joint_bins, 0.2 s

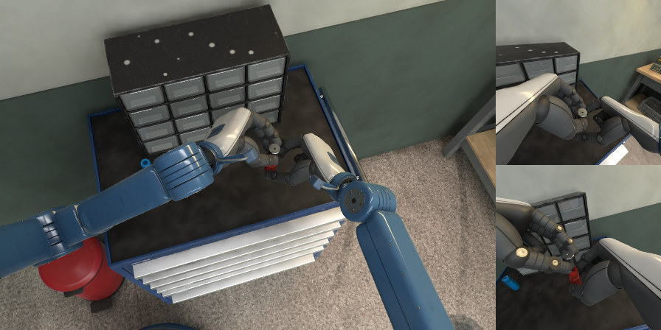R joints 65 24 -85 82 104 -32 16, 710 161 1084, -44 57 -70, 79 61 0, 17, tips 22 45 176, 33 82 179, 9 84 178, -14 61 79, -31 60 72. L joints 15 18 -22 129 -6 -93 87, 704 168 1164, 47 -41 -79, -65 -76 1, 17, tips 21 -46 176, 34 -85 178, 8 -84 177, -14 -60 80, -31 -60 72. Torso joints 605. Camera 380 -92 1968, 29 30 -91, 72 -69 0

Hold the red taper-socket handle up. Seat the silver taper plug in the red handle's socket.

128 128 128 128 128 128 128 3 128 128 128 128 128 128 128 128 128 128 128 128 128 128 128 128 128 128 128 128 128 128 3 128 128 128 128 128 128 128 128 128 128 128 128 128 128 128 128
